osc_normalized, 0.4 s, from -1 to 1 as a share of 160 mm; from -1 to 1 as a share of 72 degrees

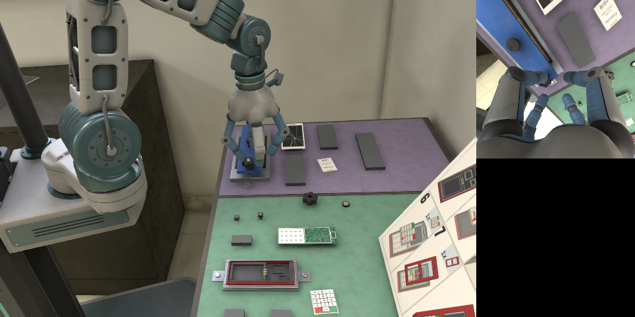R 434 -41 84, 1 0 -100, -12 -99 0, 47, tips 0 -34 157, 33 0 157, 0 32 157, -34 0 157. Base. Camera 260 -788 579, 14 82 -55, 97 -23 -9

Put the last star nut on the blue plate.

[0.213, -0.297, 0.013, 0.001, 0.002, 0.553, 0.40, 0.000, 0.000, 0.000, 0.000, 0.000, 0.000, 0.000, 0.000, 0.000, 0.000, 0.000, 0.000, 0.000, 0.000, 0.000]
